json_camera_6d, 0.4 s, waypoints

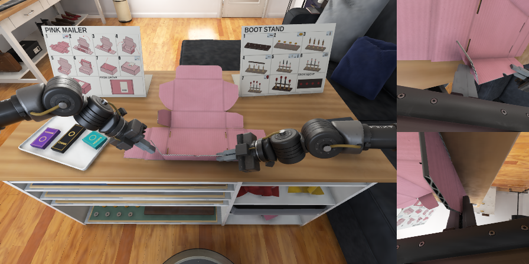R 74 83 613, -79 22 58, -1 93 -37, 3. L -161 59 627, 58 53 62, 81 -38 -44, 0. Base. Head 0 50. Camera 577, 0 -64 -77
{"right": {"position": [0.074, 0.083, 0.613], "rotation": [0.619, 0.296, 0.728, -0.014, 0.931, -0.366], "gripper": 0.003}, "left": {"position": [-0.161, 0.059, 0.627], "rotation": [-0.002, -0.760, 0.649, 0.815, -0.378, -0.440], "gripper": 0.000}, "base": [0.000, 0.000, 0.000], "head": [-0.001, 0.874]}

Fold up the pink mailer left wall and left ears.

{"right": {"position": [0.075, 0.085, 0.614], "rotation": [0.617, 0.297, 0.729, 0.001, 0.926, -0.378], "gripper": 0.000}, "left": {"position": [-0.106, 0.041, 0.634], "rotation": [-0.005, -0.763, 0.647, 0.816, -0.377, -0.438], "gripper": 0.000}, "base": [0.000, 0.000, 0.000], "head": [-0.001, 0.874]}
